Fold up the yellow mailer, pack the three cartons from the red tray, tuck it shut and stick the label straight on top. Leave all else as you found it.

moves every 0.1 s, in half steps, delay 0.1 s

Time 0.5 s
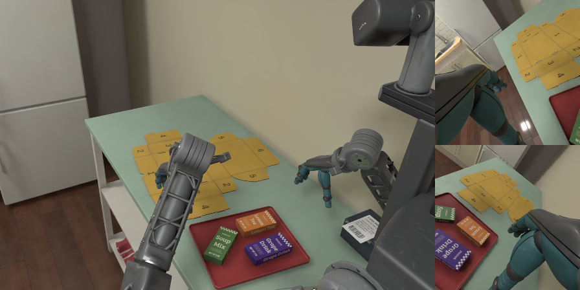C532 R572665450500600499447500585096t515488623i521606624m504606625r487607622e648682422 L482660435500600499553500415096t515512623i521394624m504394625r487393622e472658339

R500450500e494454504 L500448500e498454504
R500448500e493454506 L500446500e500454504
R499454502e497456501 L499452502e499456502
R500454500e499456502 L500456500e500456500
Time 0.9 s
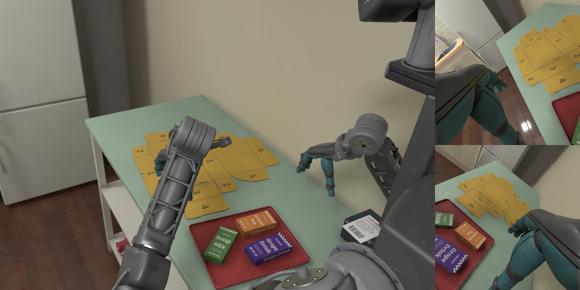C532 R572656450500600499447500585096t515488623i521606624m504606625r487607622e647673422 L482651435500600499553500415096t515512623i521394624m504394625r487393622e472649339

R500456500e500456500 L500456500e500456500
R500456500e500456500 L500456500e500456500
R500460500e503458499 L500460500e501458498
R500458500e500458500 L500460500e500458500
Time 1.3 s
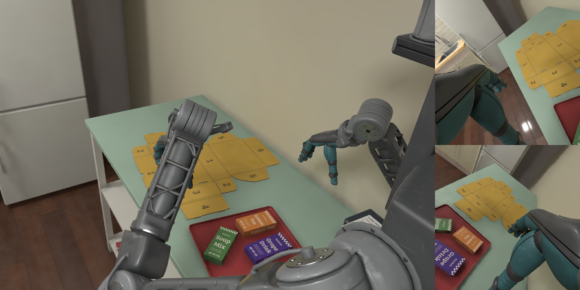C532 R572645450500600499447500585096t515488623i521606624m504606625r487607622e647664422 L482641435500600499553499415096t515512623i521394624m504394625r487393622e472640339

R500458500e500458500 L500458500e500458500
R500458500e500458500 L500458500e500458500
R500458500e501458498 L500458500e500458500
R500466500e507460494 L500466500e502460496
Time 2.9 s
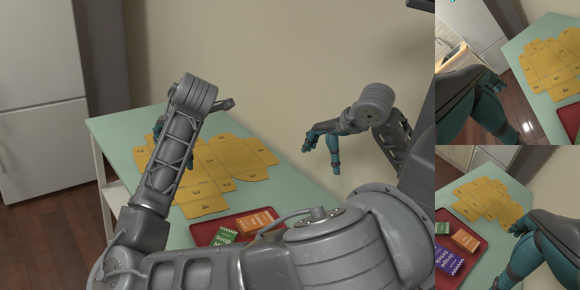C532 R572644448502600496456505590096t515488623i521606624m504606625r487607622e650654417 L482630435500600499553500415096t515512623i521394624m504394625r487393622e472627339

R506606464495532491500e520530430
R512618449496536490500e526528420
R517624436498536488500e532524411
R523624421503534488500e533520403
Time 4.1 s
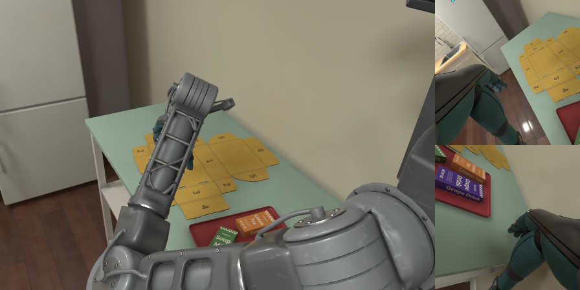C532 R587698393513599505510494599096t515488623i521606624m504606625r487607622e669656361 L482630435500600499553499415096t515512623i521394624m504394625r487393622e472627339

R512502427509502504500e518478449
R508498447505502504500e512482464
R503498467e507488477
R502500486
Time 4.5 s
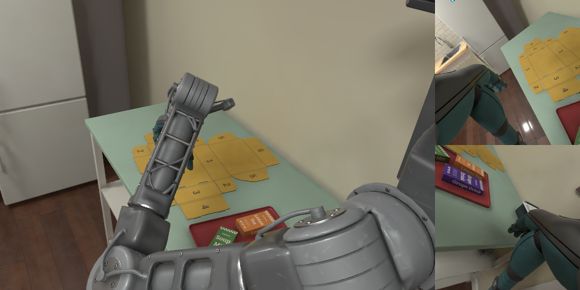C532 R588698381510599509511490599096t515488623i521606624m504606625r487607622e672653353 L482630435500600499553499415096t515512623i521394624m504394625r487393622e472627339

R501500498
hold
R500500500502500501500
hold
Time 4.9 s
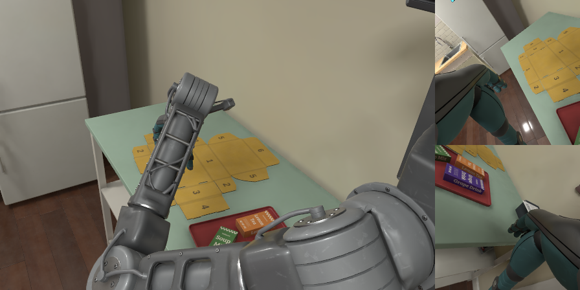C532 R588698381509599509512489599096t515488623i521606624m504606625r487607622e672652352 L482630435500600499553500415096t515512623i521394624m504394625r487393622e472627339

L501504503500502500500
L509516510496508500500
L518534520492520499500
L530552532488532497500e523518522
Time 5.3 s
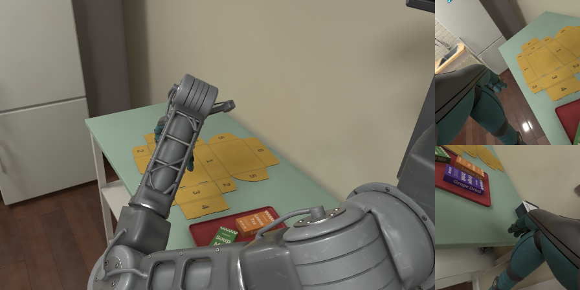C532 R588698381510599510512489599096t515488623i521606624m504606625r487607622e672652352 L484635438500600495544496410096t515512623i521394624m504394625r487393622e473627340

L542572541486542498500e533524531
L556590549484550498500e540526535
L566602550484558496500e543526537
L577610550487564495500e551528538
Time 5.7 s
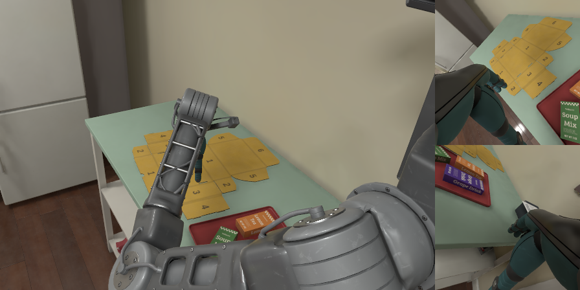C532 R588698381510599510512489599096t515488623i521606624m504606625r487607622e672652352 L496654447498599484508484402096t515512623i521394624m504394625r487393622e480632347

L586614548491566496500e556528538
L593612542495564496500e557526536
L595608536499562497500e557524534
L591600530502558496500e554520531
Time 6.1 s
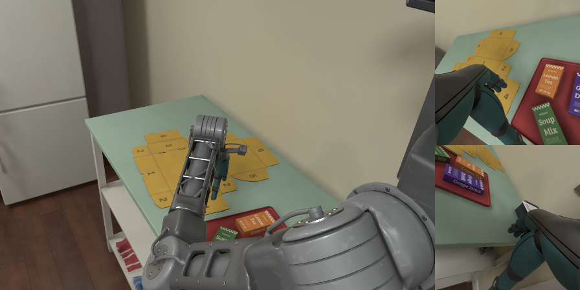C532 R588698381510599510512489599096t515488623i521606624m504606625r487607622e672653352 L515677455493598482463480409096t515512623i521394624m504394625r487393622e492638355

L583586523503550497500e550516525
L571572516505542498500e544512520
L558556511505532498500
L541538506504522500500
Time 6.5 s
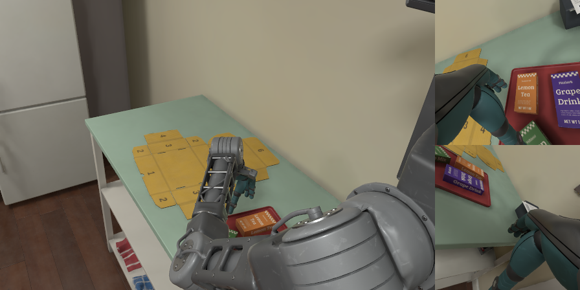C532 R588698381510599510512489599096t515488623i521606624m504606625r487607622e672652352 L528690458490599486441483421096t515512623i521394624m504394625r487393622e502640360

L521520502503512499500
L506508500
hold
hold
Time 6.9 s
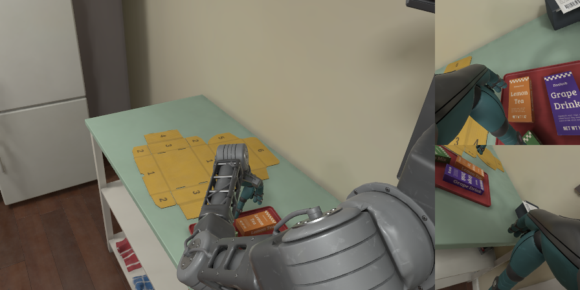C532 R588698381509599509512489599096t515488623i521606624m504606625r487607622e672652352 L531693459490599488436484425096t515512623i521394624m504394625r487393622e503640360

hold
B502500500
B508500500
L499498502 B516500499
B524500499
B532500498
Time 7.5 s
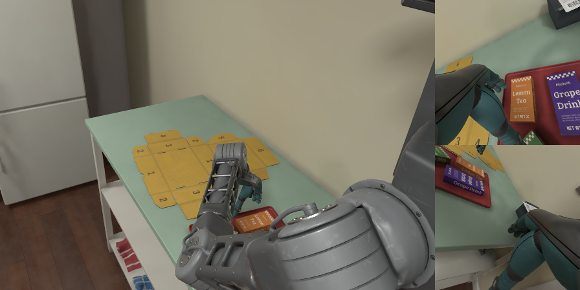C532 R586698384509599509512489599096t515488623i521606624m504606625r487607622e670652357 L529693462490599488436484425096t515512623i521394624m504394625r487393622e500640365

B539500498
B545500498
B551500498
B557500498
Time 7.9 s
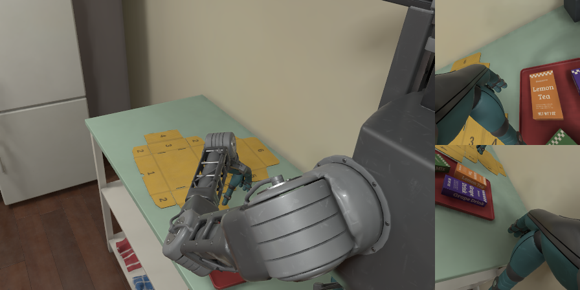C532 R576698401510599509512489599096t515488623i521606624m504606625r487607622e660652372 L519693479490599488436484425096t515512623i521394624m504394625r487393622e491640381

B562500497
B566500497
B569500497
B572501497
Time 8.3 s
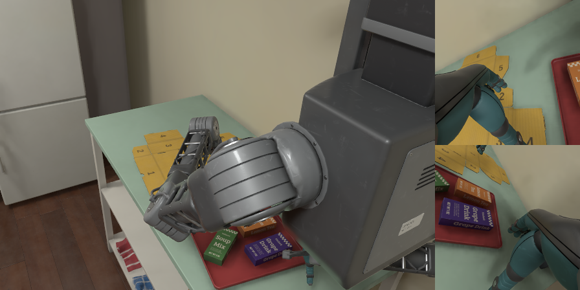C532 R563698424510599509513489599096t515488623i521606624m504606625r487607622e646652394 L506693503490599488435484425096t515512623i521394624m504394625r487393622e477640405

B574501496
B575501496
B576501497
B575501497
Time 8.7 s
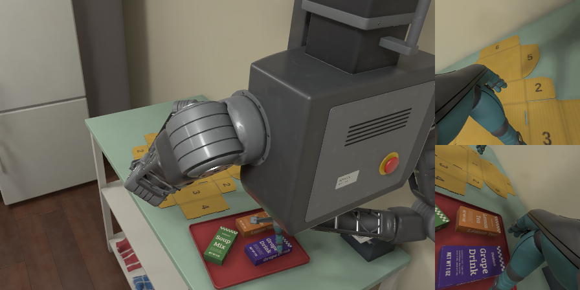C532 R549698447510599509514489598096t515488623i521606624m504606625r487607622e630652420 L493692527490599488434484426096t515512623i521394624m504394625r487393622e461640432

B574502497
B571502496
B568502497
B564502497
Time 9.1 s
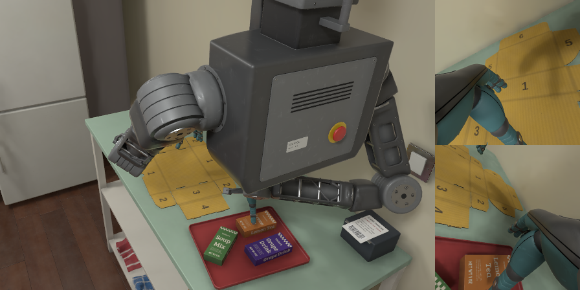C532 R533698473510599509515489598096t515488623i521606624m504606625r487607622e615652445 L478692553490599488434484427096t515512623i521394624m504394625r487393622e446640459

B560502497
B555501497
B550501498
B543502498
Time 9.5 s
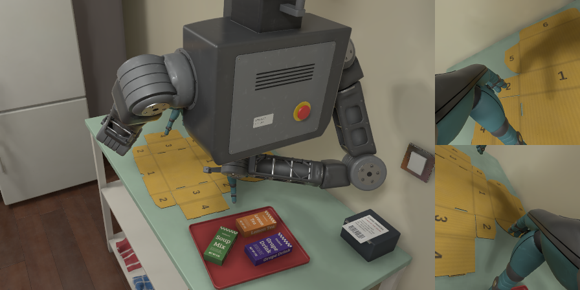C532 R520698496510599509516489598096t515488623i521606624m504606625r487607622e603652464 L465692577490599488433484427096t515512623i521394624m504394625r487393622e434640479

B536502498
B529501499
B522501499
B514501500
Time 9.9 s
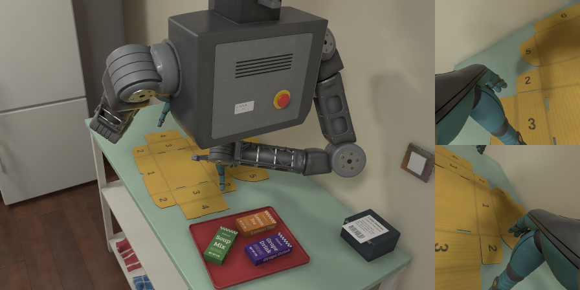C532 R513698506510599509516489598096t515488623i521606624m504606625r487607622e596652475 L459692587490599488433484427096t515512623i521394624m504394625r487393622e427640491

hold
hold
hold
hold
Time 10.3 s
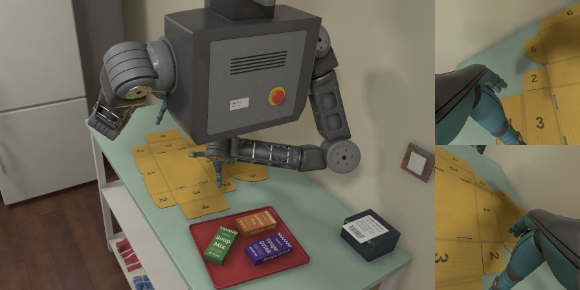C532 R512698508510599509516490598096t515488623i521606624m504606625r487607622e595652476 L458693589490599488433484428096t515512623i521394624m504394625r487393622e426640492

hold
hold
hold
Ri499500500m500495500r500499500
Ri497500500m500471496r500482501
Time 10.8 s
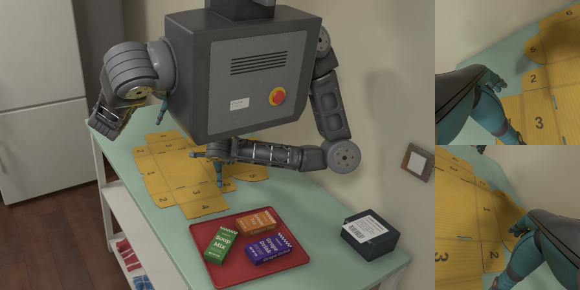C532 R512698508510599509516489598096t515488623i521606624m504604625r487606622e595652476 L458692589490599488433484427096t515512623i521394624m504394625r487393622e426640492

Ri495500500m501446477r501452490
Ri495500500m502446460r502437461
Rm502467454r502454449
Rm501488470r502480460
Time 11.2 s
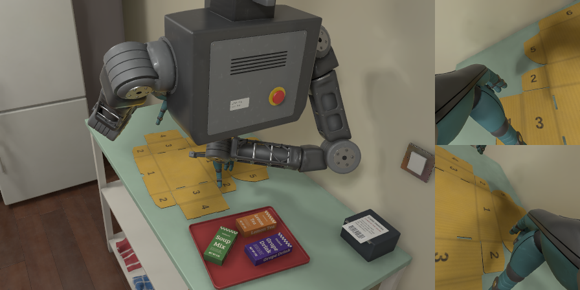C532 R512698508510599509516489598073t515488623i516605624m506546588r489543589e595652476 L458693589490599488433484427096t515512623i521394624m504394625r487393622e426640492

Rm500499488r501497479
Rm500499496r500500492
Rr500500495
hold
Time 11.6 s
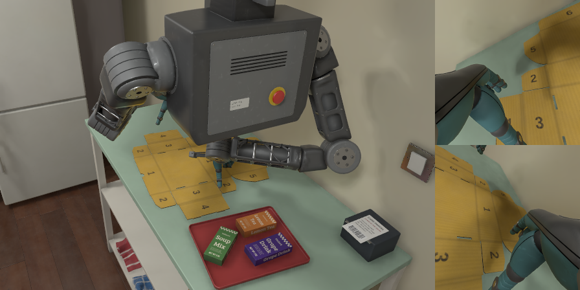C532 R512698508510599509516489598072t515488623i515605624m506544575r490540567e595652476 L458692589490599488433484427096t515512623i521394624m504394625r487393622e426640492

R502504501t500507502i500488502 L502504501t500499500r500503500
R509518504500504500500t500512501i500483498e503492482 L509518506t500488503i500506502m500504501
R518536509500510500500t500511501i500484497e503486471 L518536509t500499500i500501500m500501500
R528554511498516499500t500511499i500487488e505488478 L527556513t499500500i500502501m500502500
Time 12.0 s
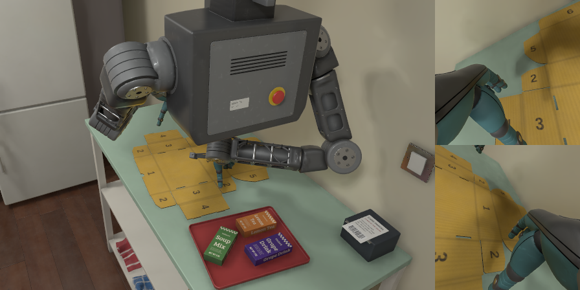C532 R515703509510599508521490597052t515499625i515588622m506543574r490540567e595651473 L460697590490599488433484427094t515507624i521399626m504396626r488396622e428641493

R533564515498518499500t500509495i501488485 L528566516t500504499
R530558516500516500500t500511488i501491487 L528560516502502501500
R521544511499510502500t500512483i500497493 L521544513e523492518
R511522505499506502500t500507489i500500498 L510524506i500499500e508492512
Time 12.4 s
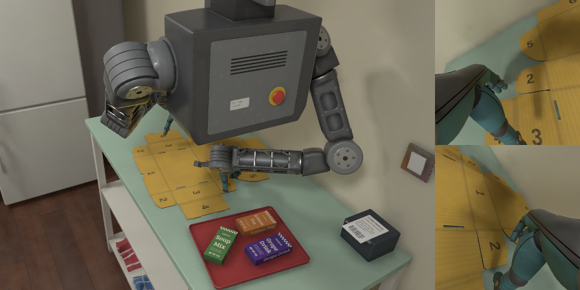C532 R520714512511599506530491595032t516513611i516577608m506543574r490540567e596650472 L465709593489599489432484428096t515510624i521397625m504396625r488396622e435640497

R504508502t500505493 Le500496504
Rt499501501i500497499r500500499
Rt500507500i501492498m500500497r500500497
R499502502t500502499i500497499m501500500r500500499 L500504500
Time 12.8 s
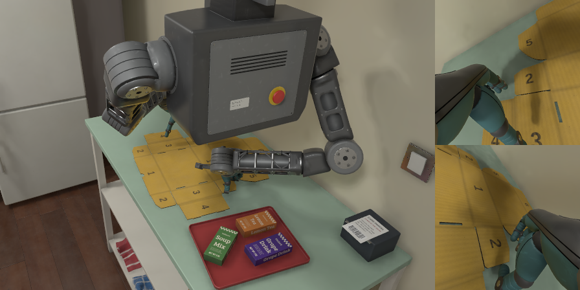C532 R520714512511599506531491595025t515518609i517572606m506543573r490540565e596650472 L466709593489599489432485428096t515510624i521398625m504396625r488396622e435639497

R499518502t501506497i501495499m500500498r500500498 L497518501e500496506
R499532502500498500500t501498498i499505502m500500502r500500502 L497532501e500490511
R496534500500496500500 L494532500e499492513
R488526497500494500500t500496500i499505501 L486524497e494494504
